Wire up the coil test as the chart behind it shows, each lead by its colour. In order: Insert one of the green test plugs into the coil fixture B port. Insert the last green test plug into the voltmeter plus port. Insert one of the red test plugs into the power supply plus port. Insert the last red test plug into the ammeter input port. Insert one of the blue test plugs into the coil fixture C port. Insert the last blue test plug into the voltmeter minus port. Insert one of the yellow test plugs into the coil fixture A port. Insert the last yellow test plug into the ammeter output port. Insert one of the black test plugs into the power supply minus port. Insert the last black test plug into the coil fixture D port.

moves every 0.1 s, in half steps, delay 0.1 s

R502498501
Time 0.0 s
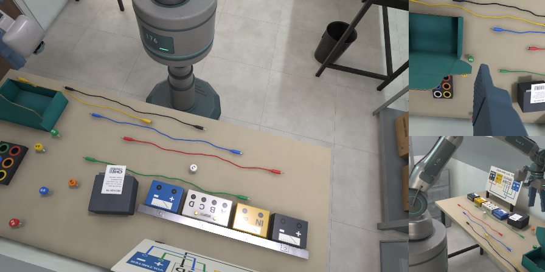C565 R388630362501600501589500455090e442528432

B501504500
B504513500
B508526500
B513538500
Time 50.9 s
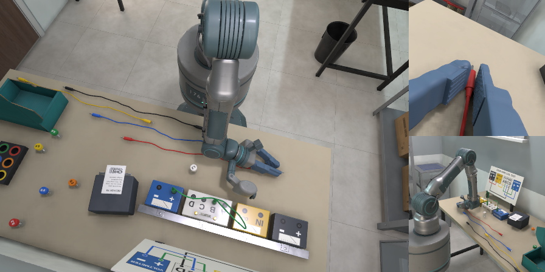C565 R575704312589538475478487403010e518587351

hold
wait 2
R498490499
R498472499499500504500
R509446499497494509500
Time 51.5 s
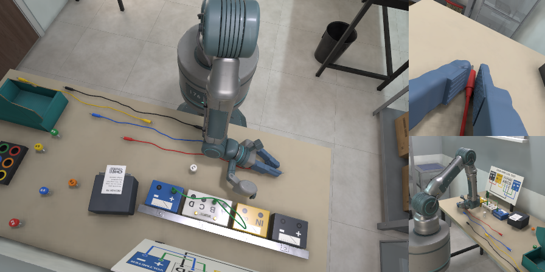C565 R575702312588539474478487403010e518585353

R523428502492490516500
R541422498488484526500
R551426495486482531500
R559432490486480533500
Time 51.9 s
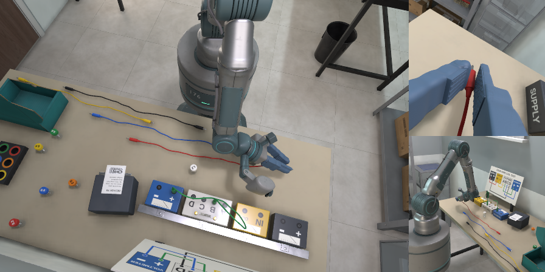C565 R581690311585549479488479403010e523573363

R562436489484482532500
R563438485484482532500
R566442484484482532500
R568448478486480533500
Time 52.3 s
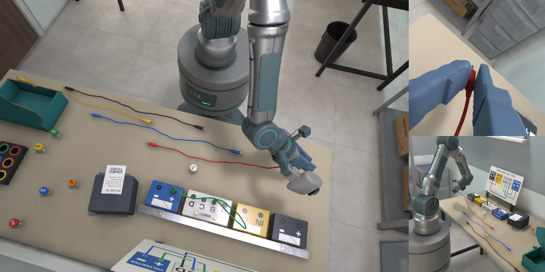C565 R593678308574566484507468405010e532562377

R571452475486480531500
R570456470485482531500
R570458470485482531500
R568460465484482532500
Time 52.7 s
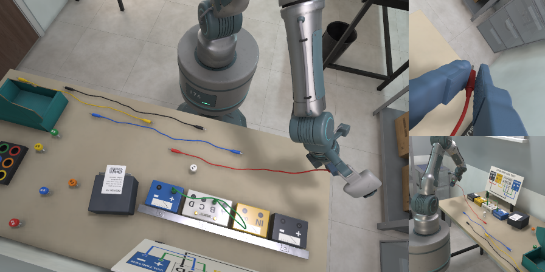C565 R608669303559579486528463411010e540560383

R562462459484482532500
R547466447484480532497
R525474439486480533497
R487492438486482533497
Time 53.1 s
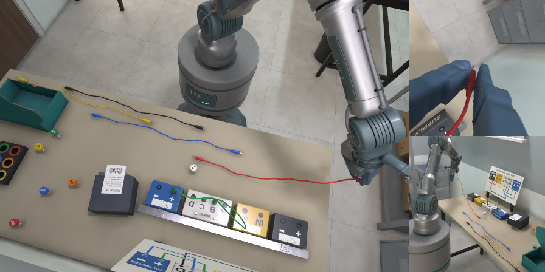C565 R619662293541590484549463421010e549564381

R452508446484482532497
R431520456484480532497
R427524461484480532497
R426528464484482532497
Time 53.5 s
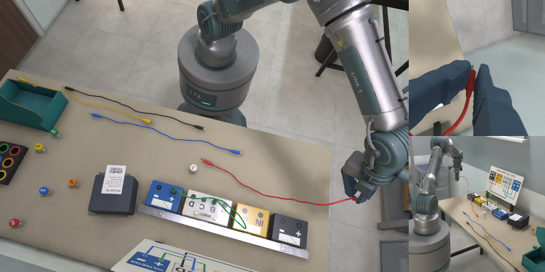C565 R610665282523595479567469432010e553569375

R426530464484482532497
R423528465485480535497
R425530466485480535497
R426536469485482535497
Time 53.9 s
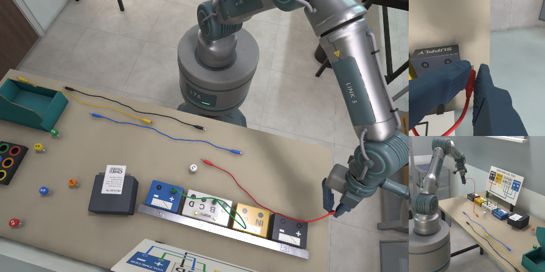C565 R595671274504596471581480445010e552572372

R433542473486482533497
R456548482485484529497
R479550494490486522497
R495542502493492512500
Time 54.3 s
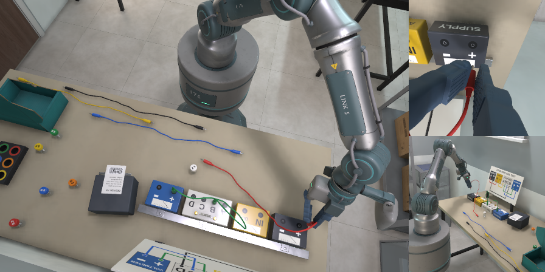C565 R584680269488591461590493457010e553574369

R499526504
R499512504
R499502504500500500500
hold
